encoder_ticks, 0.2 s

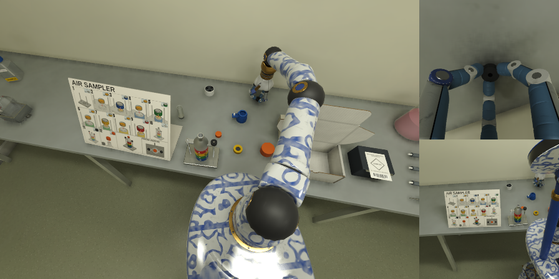R joints -145 -80 -130 48 -53 69 -10, 664 -187 27, 1 1 -100, 98 21 1, 19, tips 0 -17 146, 17 10 146, -13 8 146. Torso joints 574. Base. Head -6 60. Camera 7 144 781, 50 -5 -87, -10 -99 0
399,1140,569,2590,1442,2836,1930,19,0,-17,146,17,10,146,-13,8,146,574,0,0,2048,1980,2732

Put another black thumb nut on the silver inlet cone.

432,1217,581,2721,1447,2823,1996,4,0,-5,141,1,0,138,2,-1,137,574,0,0,2048,1980,2732
